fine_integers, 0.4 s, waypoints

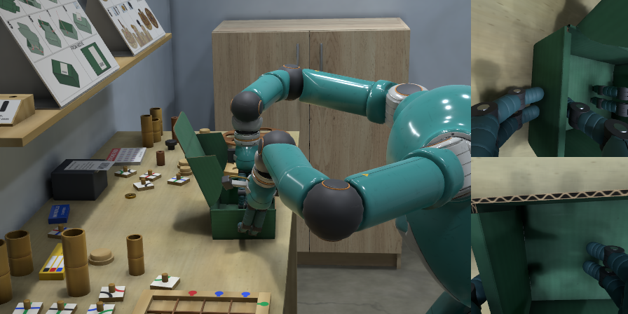R 488 -97 20, 1 -2 -100, -4 100 -2, 76, tips 0 -46 146, 12 49 146, -12 46 146. L 478 79 45, 30 -49 -82, 4 -85 52, 17, tips 0 18 144, 12 -14 145, -12 -19 145. Base. Camera 367 1558 635, 8 -95 -29, -100 -8 -3
48762,-9720,1996,-573,31273,-353,7626,0,-4594,14575,1151,4888,14584,-1152,4596,14616,47790,7940,4512,25696,1654,3826,1717,0,1780,14404,1151,-1441,14468,-1151,-1853,14541,0,0,0

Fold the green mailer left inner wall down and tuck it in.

48567,-9963,1014,-649,31353,-910,6163,0,-4095,14576,1152,4403,14673,-1151,4196,14716,48246,7843,4317,27717,1315,2751,0,0,175,13811,1151,-342,14188,-1152,-559,14148,2,2,1
